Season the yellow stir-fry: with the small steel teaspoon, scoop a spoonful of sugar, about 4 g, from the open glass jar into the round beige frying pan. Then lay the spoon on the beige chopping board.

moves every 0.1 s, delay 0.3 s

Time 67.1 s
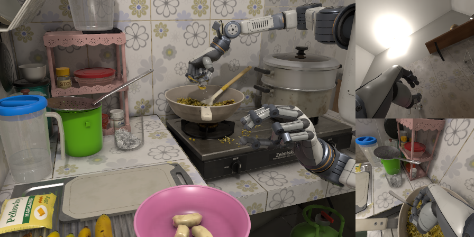C520 R521566517490586449411515543000t518537606i520552608m507545564r490542557l478541552e614510526 L533550374402502479497597525020t515471624i523436625m506435625r490460566l479460559e608561330

R501497504483500506500
R501497504484500506500
R501497505484500506500
R502498505484500505500
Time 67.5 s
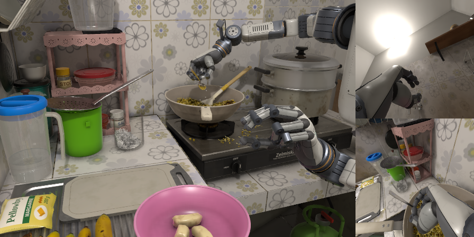C520 R521564518482567428409517539000t518537606i520552608m507545564r490542557l478541552e616519526 L533550374402502479497597525020t515471624i523436625m506435625r490460566l479460559e608561330

R502498505485500505500
R501499503491500503500
hold
hold
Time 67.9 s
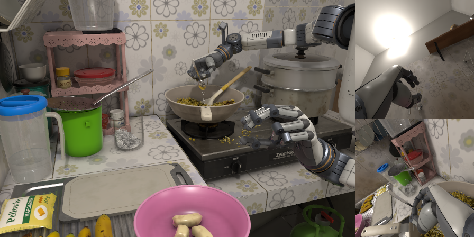C520 R522562520477546414408518534000t518537606i520552608m507545564r490542557l478541552e615527525 L533550374402502479497597525020t515471624i523436625m506435625r490460566l479460559e608561330

R500500500500500500500
hold
hold
hold
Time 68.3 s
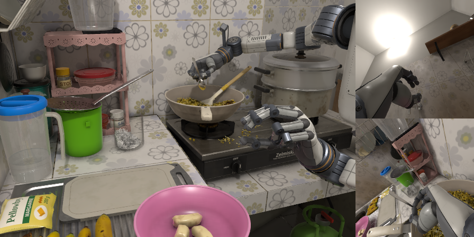C520 R522562520477544413408519534000t518537606i520552608m507545564r490542557l478541552e615528525 L533550374402502479497597525020t515471624i523436625m506435625r490460566l479460559e608561330

hold
hold
hold
hold
hold
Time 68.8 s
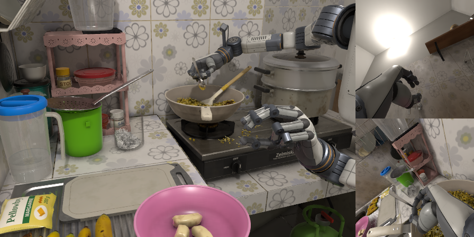C520 R522562520477544413408519534000t518537606i520552608m507545564r490542557l478541552e615528525 L533550374402502479497597525020t515471624i523436625m506435625r490460566l479460559e608561330

hold
hold
hold
hold
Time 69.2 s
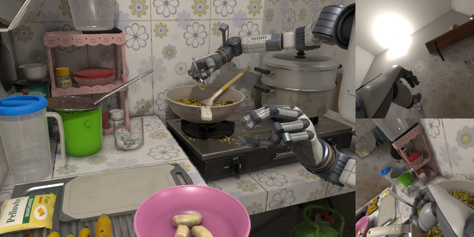C520 R522562520477544413408519534000t518537606i520552608m507545564r490542557l478541552e615528525 L533550374402502479497597525020t515471624i523436625m506435625r490460566l479460559e608561330

R496493492507499498500
R491486483515497497500
R488484478518496497500 L500500499
R488486476517496497500
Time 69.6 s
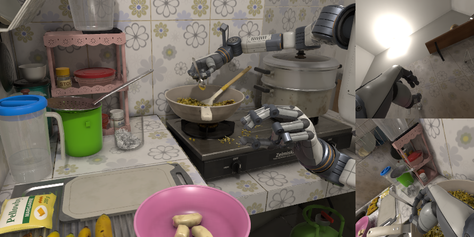C520 R522562520477545414408519534000t518537606i520552608m507545564r490542557l478541552e615528525 L533550374402502479497597525020t515471624i523436625m506435625r490460566l479460559e608561330

R485489471517496497500e490482503
R481491464518496497500
R478493459518496497500
R478497456517496497500
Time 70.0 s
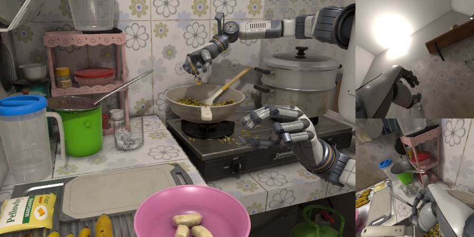C520 R517556511484567427407514533000t518537606i520552608m507545564r490542557l478541552e614518526 L533550374402502479497597525020t515471624i523436625m506435625r490460566l479460559e608561330

R477498455517496497500
R476499455517497497500
R475504456516497498500
R476511456515497498500
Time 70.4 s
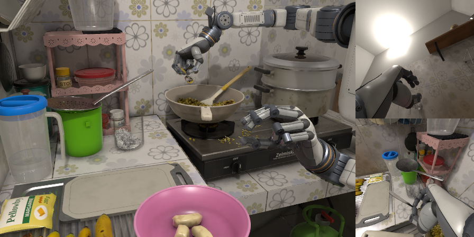C520 R508554493492584446405510530000t518537606i520552608m507545564r490542557l478541552e604511527 L533550374402502479497597525020t515471624i523436625m506435625r490460566l479460559e608561330

R477516456514497498500
R476519456513498498500
R476522455513498498500
R477523455513497498500
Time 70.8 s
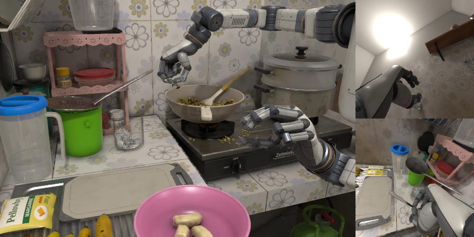C520 R498558475498594467404507527000t518537606i520552608m507545564r490542557l478541552e582511524 L533550374402502479497597525020t515471624i523436625m506435625r490460566l479460559e608561330

R478524456512497498500
R479526459511497499500
R481531462509498499500
R483534466507498499500
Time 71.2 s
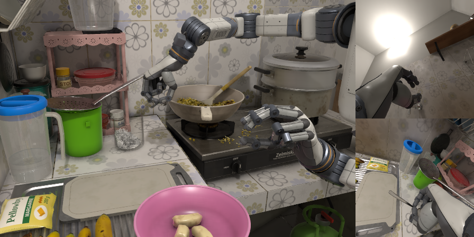C520 R487569454503599488403506524000t518537606i520552608m507545564r490542557l478541552e554518506 L533550374402502479497597525020t515471624i523436625m506435625r490460566l479460559e608561330

R485537470506499499500
R485539471505499500500e484515461
R487539474504499500500e488513463
R488535479503499500500e492515465
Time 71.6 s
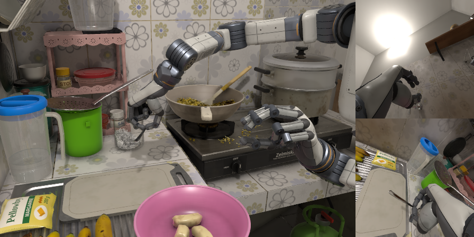C520 R479583439505600501403505522000t518537606i520552608m507545564r490542557l478541552e543525488 L533550374402502479497597525020t515471624i523436625m506435625r490460566l479460559e608561330

R493531487502499500500
R497529493
R499525498
R500523500
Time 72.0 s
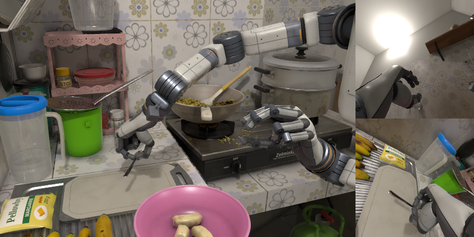C520 R475597431506600506402504521000t518537606i520552608m507545564r490542557l478541552e539529476 L533550374402502479497597525020t515471624i523436625m506435625r490460566l479460559e608561330

R500515500
hold
hold
hold
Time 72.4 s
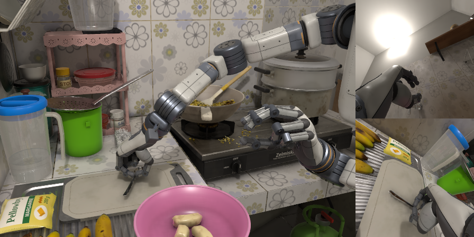C520 R475608430506600506402504521000t518537606i520552608m507545564r490542557l478541552e540535470 L533550374402502479497597525020t515471624i523436625m506435625r490460566l479460559e608561330

R500501500
R500503500
R500505500
R500506500
R500506500
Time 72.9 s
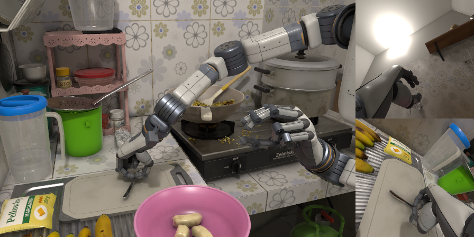C520 R475608430505600506402504521000t518537606i520552608m507545564r490542557l478541552e540536470 L533550374402502479497597525020t515471624i523436625m506435625r490460566l479460559e608561330

R500500500
hold
hold
hold
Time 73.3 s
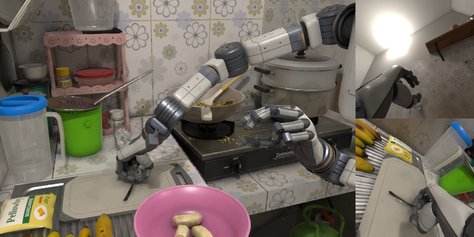C520 R475610430505600506402504521000t518537606i520552608m507545564r490542557l478541552e540537469 L533550374402502479497597525020t515471624i523436625m506435625r490460566l479460559e608561330

hold
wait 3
R500499500
hold
hold
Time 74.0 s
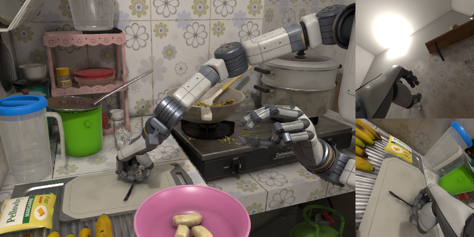C520 R475610430505600506402504521000t518537606i520552608m507545564r490542557l478541552e540537469 L533550374402502479497597525020t515471624i523436625m506435625r490460566l479460559e608561330

hold
Rt500502500i500498499
Rt500500499i500499500
Rt500498500i500502500
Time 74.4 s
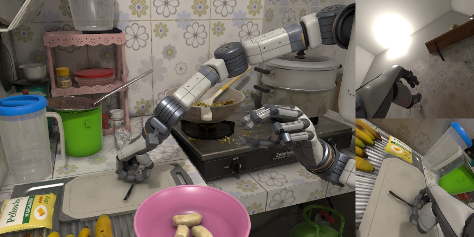C520 R475610430505600506402504521000t518537606i520552608m507545564r490542557l478541552e540537469 L533550374402502479497597525020t515471624i523436625m506435625r490460566l479460559e608561330

Rt500495500i500505500
Rt500491500i499514499m500499502r500500502l500500502
Rt500494501i498512500m500499505r500498503
Rt500497500i499507500m500499507r500499506l500498505
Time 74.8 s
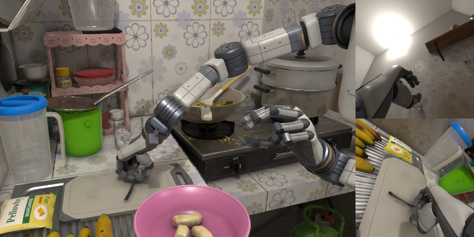C520 R475610430505600506402504521000t518535606i519553608m507545564r490542557l478541552e540537469 L533550374402502479497597525020t515471624i523436625m506435625r490460566l479460559e608561330

Ri499502500m500500506l500499503
Rm500500505r500500504l500500503
Rl501500502
Rr500500502
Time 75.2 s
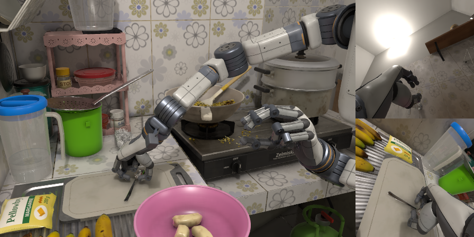C520 R475609430505600506402504521010t518529607i518565608m507543570r490540562l478540555e540537469 L533550374402502479497597525020t515471624i523436625m506435625r490460566l479460559e608561330

Rr500500502
Rl500500501
R500497500
R500490500
R500482501l501499501
R501476501
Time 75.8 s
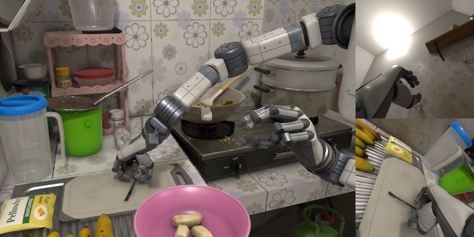C520 R475609430505600506402504521010t518529606i518565608m507543574r490540566l478540559e540536469 L533550374402502479497597525020t515471624i523436625m506435625r490460566l479460559e608561330

R505470502
R510463502
R515458504
R518456505e500478519
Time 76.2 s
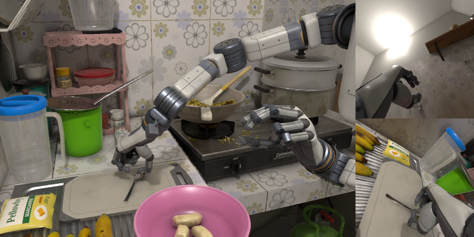C520 R475603430505600506402504521010t518529606i518565608m507543574r490540566l479539559e540534472 L533550374402502479497597525020t515471624i523436625m506435625r490460566l479460559e608561330

R519457506501500499500
R518459506
R516464505
R514470504
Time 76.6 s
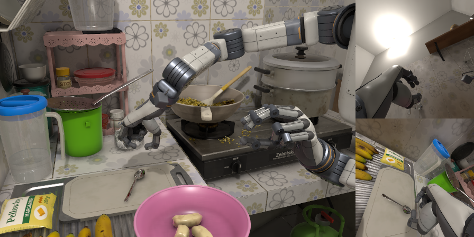C520 R482583432505600506402503521010t518529606i518565608m507543574r490540566l479539560e540523483 L533550374402502479497597525020t515471624i523436625m506435625r490460566l479460559e608561330

R509479503
R504491502
hold
hold
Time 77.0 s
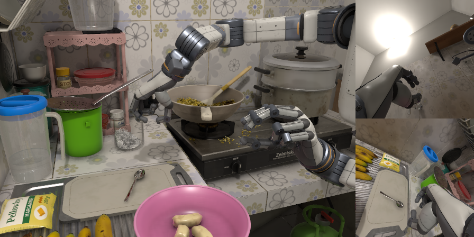C520 R488569434505600506402504521010t518529606i518565608m507543574r490540566l479539560e541519487 L533550374402502479497597525020t515471624i523436625m506435625r490460566l479460559e608561330

hold
hold
hold
hold
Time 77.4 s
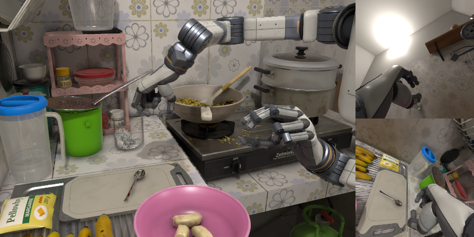C520 R489567434506600507402504521010t518529606i518565608m507543574r490540566l479539560e541518487 L533550374402502479497597525020t515471624i523436625m506435625r490460566l479460559e608561330

hold
hold
hold
hold
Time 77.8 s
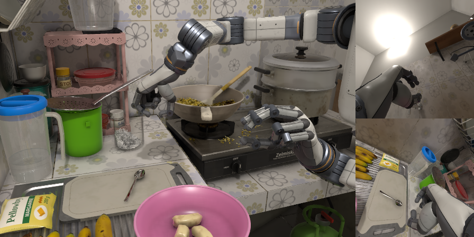C520 R489567434506600507402504521010t518529606i518565608m507543574r490540566l479539560e541518487 L533550374402502479497597525020t515471624i523436625m506435625r490460566l479460559e608561330

hold
hold
hold
hold
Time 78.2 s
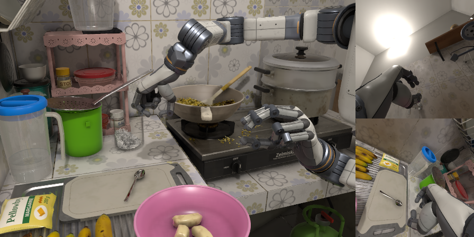C520 R489567434506600507402504521010t518529606i518565608m507543574r490540566l479539560e541518487 L533550374402502479497597525020t515471624i523436625m506435625r490460566l479460559e608561330

done
